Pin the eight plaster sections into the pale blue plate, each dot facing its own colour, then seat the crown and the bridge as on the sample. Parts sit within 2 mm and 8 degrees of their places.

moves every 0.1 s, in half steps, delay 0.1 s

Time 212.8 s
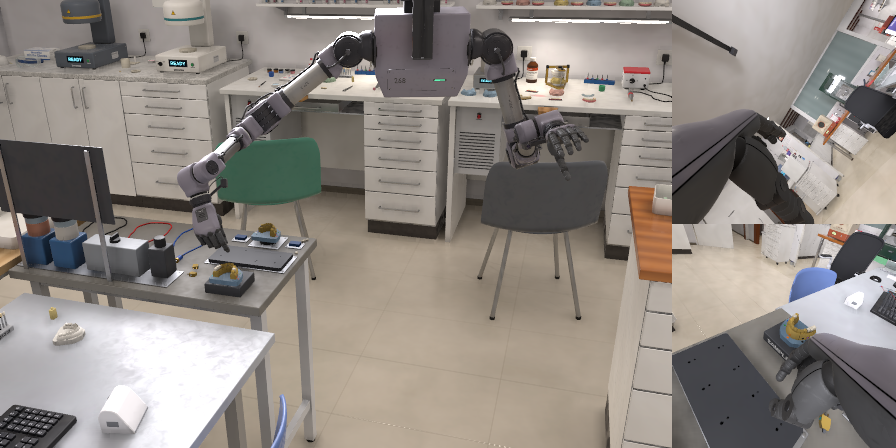C523 R414717721528594521510519402013t515527624i522566626m505544574r489540566l473538559e441639794 L644639663514557419528576559096t515512623i526395624m505394625r484394622l460398603e648671785

R476508485498538514500
R476506485496536514500
R475506487496536516500
R475508487498536516500
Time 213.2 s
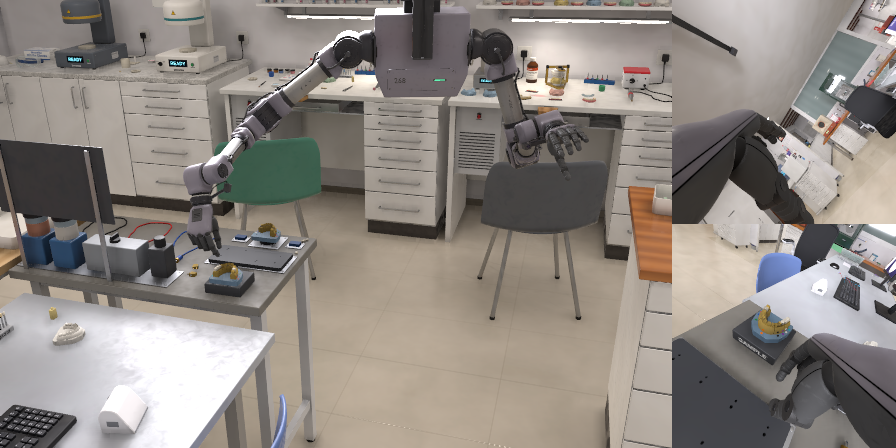C523 R408718717524596513482517403013t515527624i522566626m505544574r489540566l473538559e442640799 L644639663515557419528576559096t515512623i526395624m505394625r484394622l460398603e648671785

R476508485498538516500
R476508483498538514500
R474508483498536514500
R474508483498536516500
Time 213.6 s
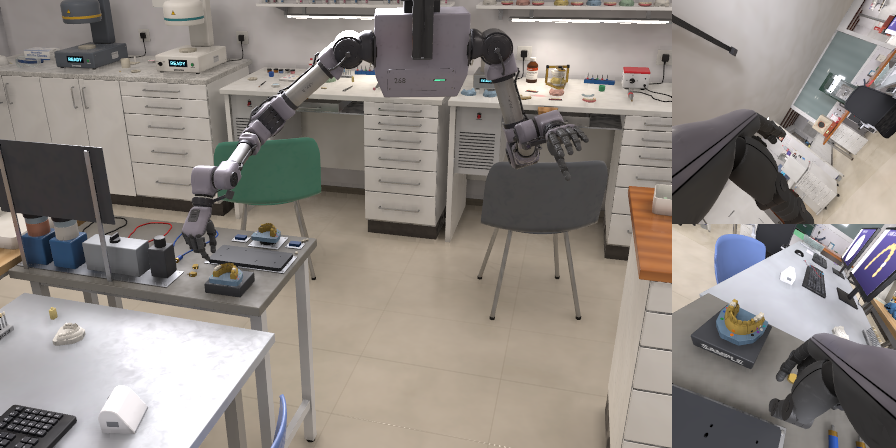C523 R403720714516598506456513411013t515527624i522566626m505544574r489540566l473538559e445644800 L644639663515557419528576559096t515512623i526395624m505394625r484394622l460398603e648671785

R474508483498536516500
R474510483498536514500
R470512482498536514500
R472512482498534514500
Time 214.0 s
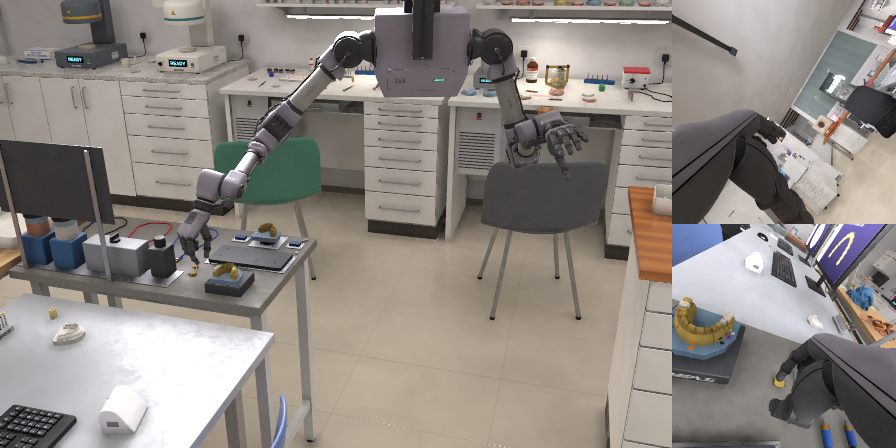C523 R397721710508600501434506426013t515527624i522566626m505544574r489540566l473538559e451650796 L644639663515557419528576559096t515512623i526395624m505394625r484394622l460398603e648671785

R478516485499528512500
R483518488499518510500
R491514495501510506500
hold
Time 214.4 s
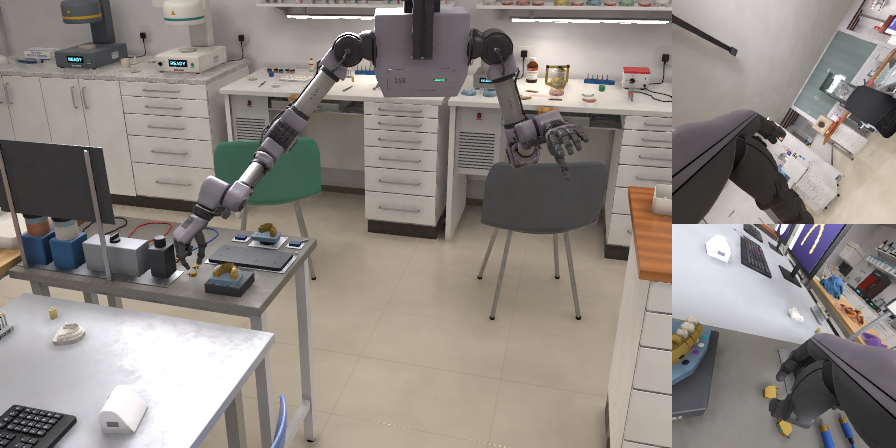C523 R392724707501600499420500440013t515527624i522566626m505544574r489540566l473538559e456654788 L644639663515557419528576559096t515512623i526395624m505394625r484394622l460398603e648671785

hold
R500500500500500500500
R500502500
R498512498500502500500
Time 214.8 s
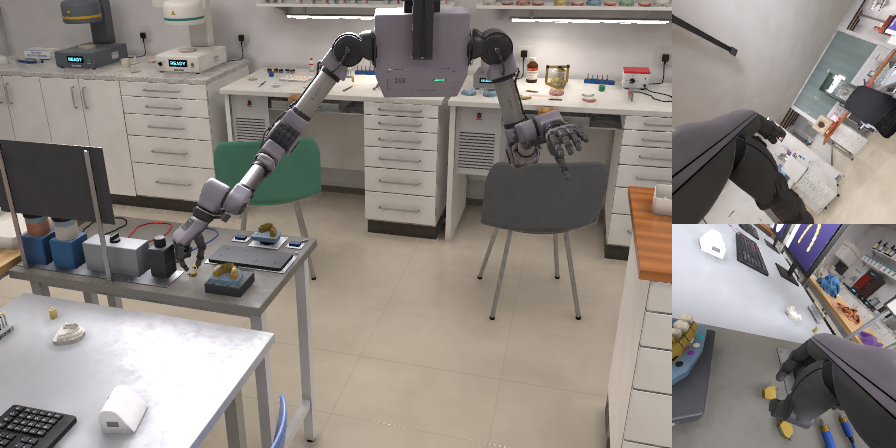C523 R391725707499600500419499441013t515527624i522566626m505544574r489540566l473538559e457655786 L644639663515557419528576559096t515512623i526395624m505394625r484394622l460398603e648671785

R499520496500504500500
R500522496
R500518498500502500500
R498514500
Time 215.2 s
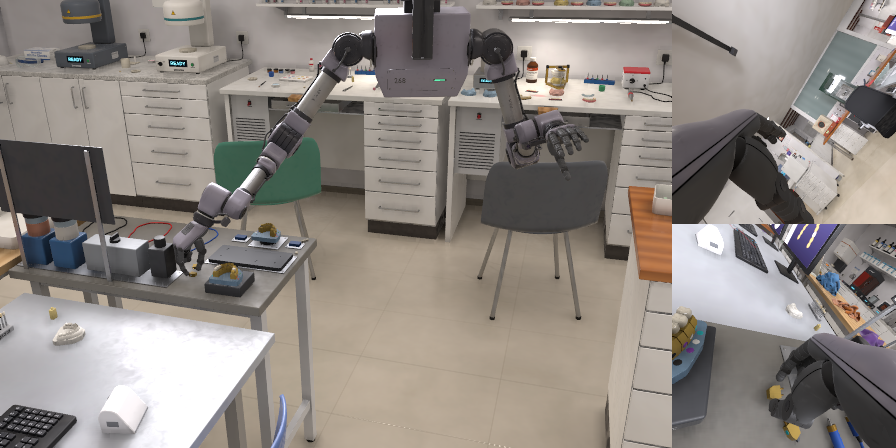C523 R391728706500600499418499442013t515527624i522566626m505544574r489540566l473538559e459655783 L644639663515557419528576559096t515512623i526395624m505394625r484394622l460398603e648671785

R500510500
R500506500
hold
Rt499499500
hold
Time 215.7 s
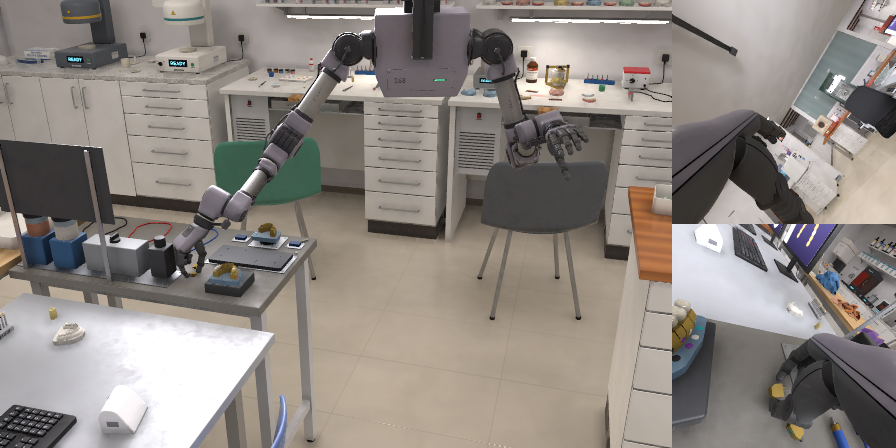C523 R391730706499600499418499443014t515526624i522566626m505544574r489540566l473538559e460656781 L644639663515557419528576559096t515512623i526395624m505394625r484394622l460398603e648671785

Ri500501500
hold
Rt500500501i500498500
Rt500504500i500495500
hold
Rt500505500i500495500
Rt500505500i500495500
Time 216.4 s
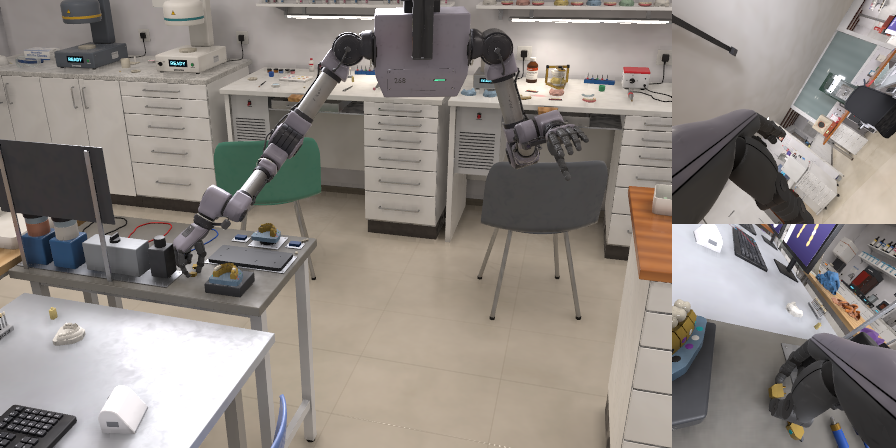C523 R391730706500600499418499443010t515528624i522562626m505544574r489540566l473538559e460656782 L644639663515557419528576559096t515512623i526395624m505394625r484394622l460398603e648671785

Rt500505500i500495500
hold
Rt501506498i500496498m500500499
Rt501510497i500493497m500500497r500500497l500500498
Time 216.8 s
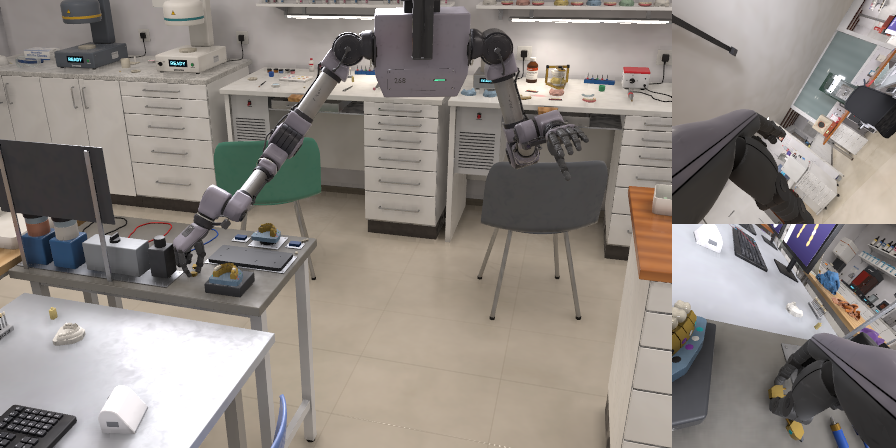C523 R391730706500600499418499443008t515529625i521559626m505544574r489540566l473538559e460656782 L644639663515557419528576559096t515512623i526395624m505394625r484394622l460398603e648671785

R500498500
R500492500i500493498m500500497r500500497l500500497
R498484500t501507498m500500497r500500497
R498482502t501506499i499494498m500500497l500500498
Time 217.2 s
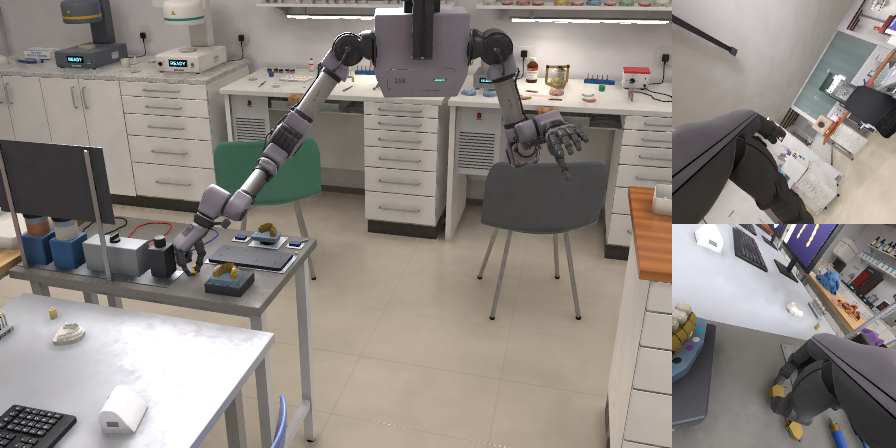C523 R391729706499600499418499443006t515531624i521559626m505544570r489540562l473538557e459656782 L644639663515557419528576559096t515512623i526395624m505394625r484394622l460398603e648671785

R500486500t501505499i500495498m500500497r500501498l500501498
hold
hold
Rm500500501
hold
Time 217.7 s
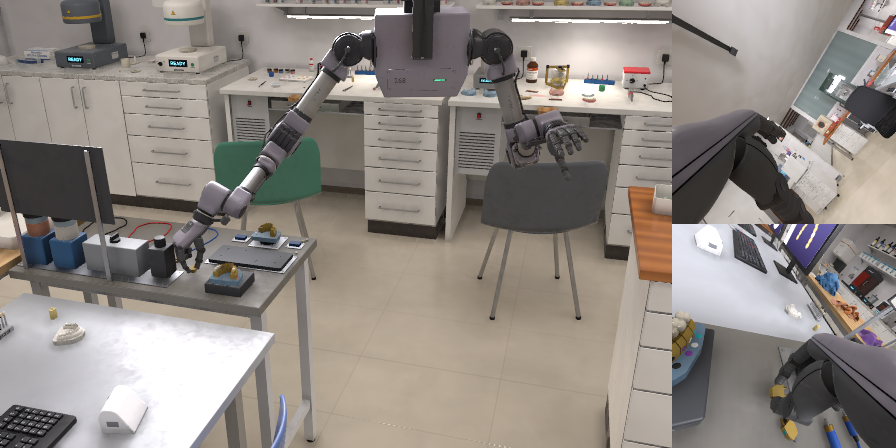C523 R391727706500600500418499443006t514530624i521559625m505544567r488541560l473538554e458655784 L644639663515557419528576559096t515512623i526395624m505394625r484394622l460398603e648671785

hold
R500500502
R498500502
hold
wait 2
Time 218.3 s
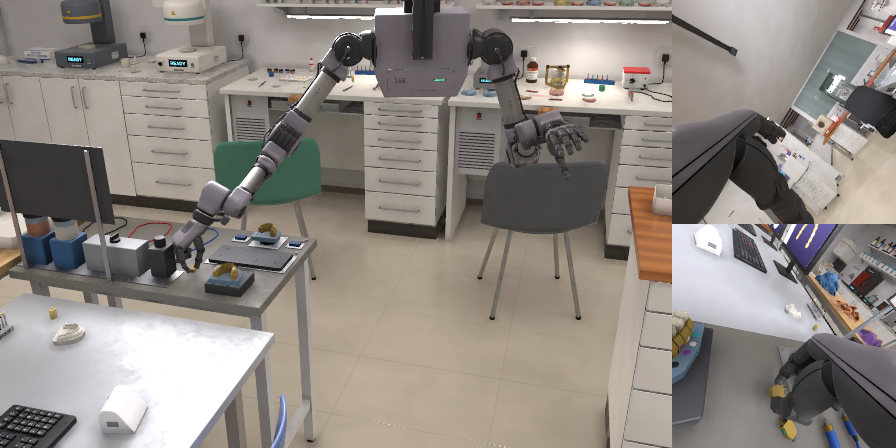C523 R391727707500600500418499443006t514530624i521559625m505544568r488541560l473539554e458655784 L644639663515557419528576559096t515512623i526395624m505394625r484394622l460398603e648671785

R507482505500498500500
R521464513
R545462530500496500500
R567472543500494498500
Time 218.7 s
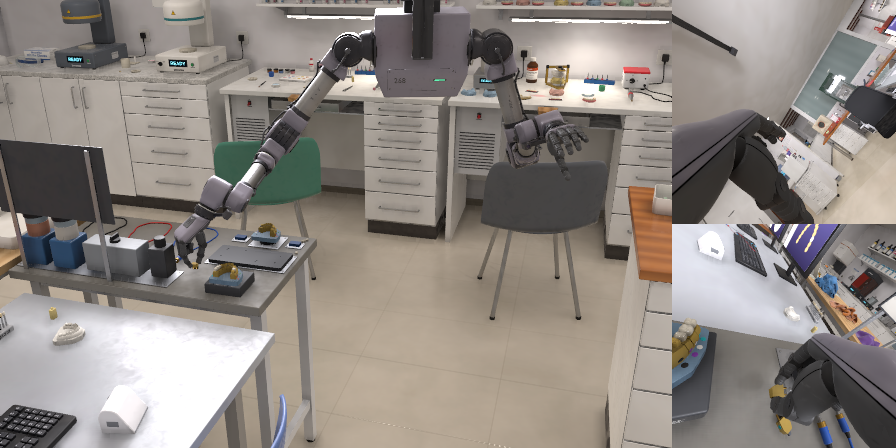C523 R393723708499600499418499442006t514530624i521559625m505544568r488541560l473539554e456655789 L644639663514557419528576559096t515512623i526395624m505394625r484394622l460398603e648671785

R586486553500492498500t502506499i500494499
R590494556500490498500t502507498m500500499
R594500558500490498500i499492498r500500499
R594500558500490498500t501508498i499491497m500500498l500501499
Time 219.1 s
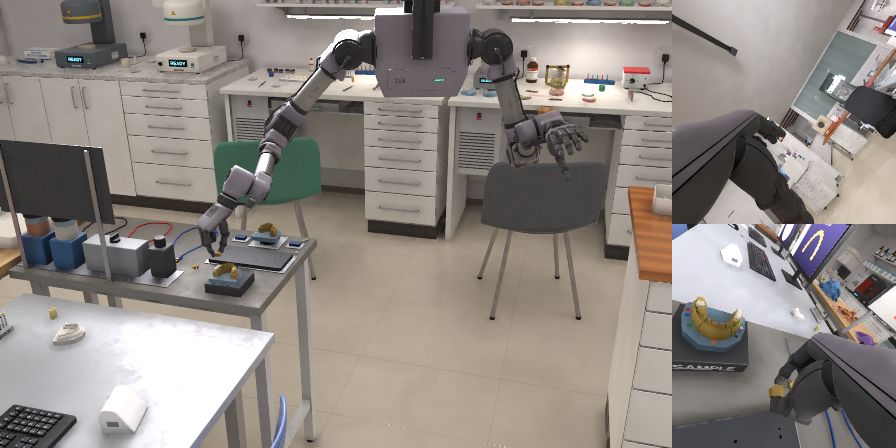C523 R411719719499600499422499437006t515531624i521559626m505544568r488541560l473539554e454653809 L644639663514557419528576559096t515512623i526395624m505394625r484394622l460398603e648670785

R592502558500490498500m500501498r500501498l500501498
R594502558500490498500
R592502558502490498500m500500499
R594502558502490498500
